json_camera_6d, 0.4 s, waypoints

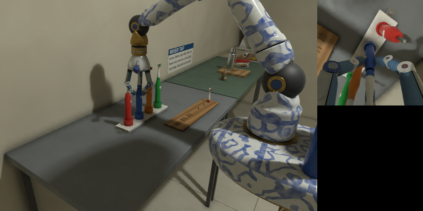R -79 -59 948, -4 91 41, -85 -25 46, 25, tips 0 -21 146, 18 10 147, -17 9 146. Base. Camera 1274, 4 -91 -41
{"arm": {"position": [-0.079, -0.059, 0.948], "rotation": [-0.523, 0.336, -0.783, -0.852, -0.245, 0.463], "gripper": 0.025, "thumb": [0.000, -0.021, 0.146], "index": [0.018, 0.010, 0.147], "middle": [-0.017, 0.009, 0.146]}, "base": [0.000, 0.000, 0.000]}

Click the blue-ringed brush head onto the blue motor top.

{"arm": {"position": [-0.080, -0.043, 0.955], "rotation": [-0.524, 0.336, -0.783, -0.851, -0.244, 0.465], "gripper": 0.028, "thumb": [0.000, -0.022, 0.146], "index": [0.019, 0.011, 0.147], "middle": [-0.019, 0.011, 0.146]}, "base": [0.000, 0.000, 0.000]}
